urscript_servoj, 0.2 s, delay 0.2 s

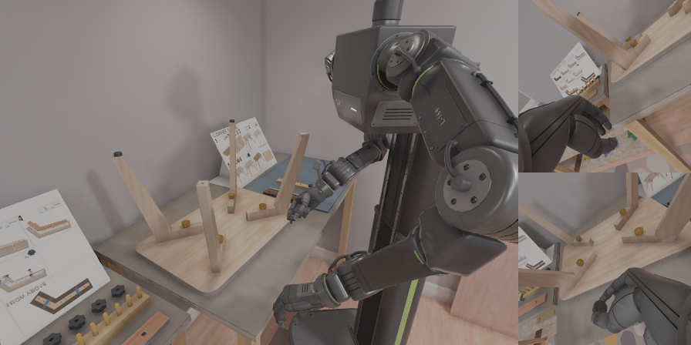R joints -37 4 -45 117 -55 -49 150, 253 29 161, 59 69 -42, 43 -71 -55, 8, tips 13 24 104, 13 52 105, 6 38 53, -9 36 47, -18 35 43. L joints 27 69 -101 105 -56 -38 125, 301 283 61, 19 -5 -98, -93 29 -20, 13, tips 13 -27 104, 17 -52 106, 3 -52 105, -11 -52 102, -23 -54 92. Torso joints 898. Base. Camera 394 726 605, -6 -92 -39, -100 7 -1
servoj([-0.6514, 0.0737, -0.7866, 2.0394, -0.9583, -0.8521, 2.6153]) # right
rq_move(228) # right
set_thumb([0.013, 0.024, 0.104]) # right
set_index([0.013, 0.052, 0.105]) # right
set_middle([0.006, 0.038, 0.053]) # right
set_ring([-0.009, 0.036, 0.047]) # right
set_little([-0.018, 0.035, 0.043]) # right
servoj([0.4645, 1.2031, -1.7593, 1.8342, -0.9775, -0.6571, 2.1768]) # left
rq_move(215) # left
set_thumb([0.013, -0.027, 0.104]) # left
set_index([0.017, -0.052, 0.106]) # left
set_middle([0.003, -0.052, 0.105]) # left
set_ring([-0.011, -0.052, 0.102]) # left
set_little([-0.023, -0.054, 0.092]) # left
set_torso([0.898])
set_base([0.000, 0.000, 0.0000])

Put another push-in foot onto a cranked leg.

servoj([-0.3998, -0.0383, -0.9359, 1.8964, -0.8585, -0.7575, 2.4406]) # right
rq_move(255) # right
set_thumb([0.014, 0.035, 0.101]) # right
set_index([0.015, 0.041, 0.101]) # right
set_ring([-0.009, 0.036, 0.048]) # right
servoj([0.4641, 1.2022, -1.7593, 1.8335, -0.9779, -0.6571, 2.1771]) # left
set_middle([0.003, -0.052, 0.106]) # left
set_base([0.000, 0.000, -0.0002])
